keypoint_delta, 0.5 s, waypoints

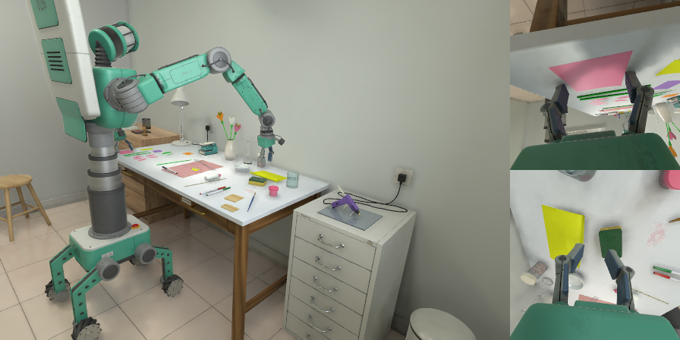R 78 401 1448, 7 98 17, -68 17 -72, 37. L -831 514 1936, 45 82 -35, 62 0 79, 88. Base. Camera 1170, 1 30 95, 100 -5 0

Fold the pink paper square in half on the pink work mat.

R500500500 L498500500481500477520500525 B500500500
